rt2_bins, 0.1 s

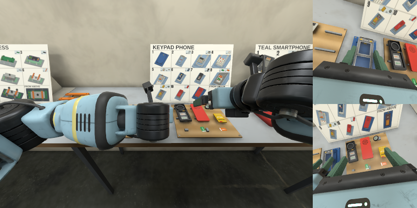R 551 -194 115, 75 0 -67, 0 -100 0, 110. L 594 6 41, 82 -1 -58, -1 -100 0, 51. Base. Head 0 35. Camera 263 0 316, 82 0 -58, 0 -100 0

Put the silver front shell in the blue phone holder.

0 128 128 128 128 128 128 0 128 128 126 128 128 128 141 128 128 128 128 128
